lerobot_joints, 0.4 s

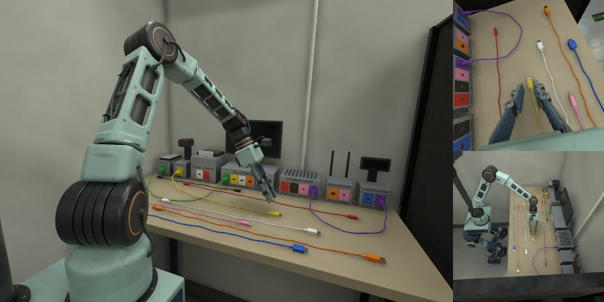R joints -21 28 -33 102 -19 51 94, 508 -183 74, -1 -50 -87, -100 1 0, 25. Torso joints 263. Base. Camera -218 -316 363, 91 37 -19, 38 -92 2
{"j1.pos": -20.7, "j2.pos": 28.3, "j3.pos": -33.2, "j4.pos": 102.3, "j5.pos": -18.9, "j6.pos": 50.6, "j7.pos": 93.7, "grip.pos": 18, "t1.pos": 263.4, "forward.pos": 0.0, "left.pos": 0.0, "turn_left.pos": 0.0}

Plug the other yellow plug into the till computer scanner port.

{"j1.pos": -20.1, "j2.pos": 28.6, "j3.pos": -33.3, "j4.pos": 102.6, "j5.pos": -18.8, "j6.pos": 50.0, "j7.pos": 93.5, "grip.pos": 18, "t1.pos": 263.4, "forward.pos": 0.2, "left.pos": 0.0, "turn_left.pos": 0.0}
